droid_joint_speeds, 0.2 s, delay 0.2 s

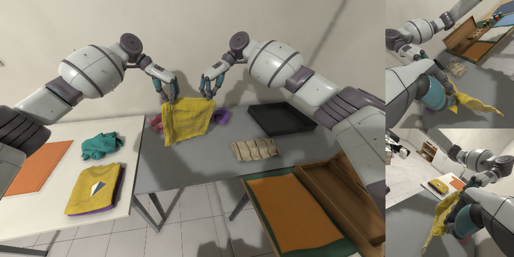R joints 106 43 -66 75 120 -88 -67, 780 -198 1099, -3 13 -99, -20 97 14, 0, tips 21 48 153, 31 62 155, 7 60 153. L joints 106 26 -66 73 115 -84 -60, 781 -2 1100, -4 -12 -99, 29 95 -13, 0, tips 21 -45 154, 31 -66 155, 4 -63 155. Torso joints 451. Base. Head -10 42. Camera 213 -15 1414, 73 -13 -67, -17 -98 0

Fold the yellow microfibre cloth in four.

[0.12, 0.01, -0.05, 0.02, 0.05, 0.04, 0.13, 1.00, 0.000, 0.000, 0.000, 0.000, 0.000, 0.000, 0.000, 0.000, 0.000, 0.07, 0.01, 0.06, -0.01, 0.02, -0.02, 0.09, 1.00, 0.000, 0.000, 0.000, 0.000, 0.000, 0.000, 0.000, 0.000, 0.000, -0.003, 0.000, 0.000, 0.00, 0.00, 0.00]
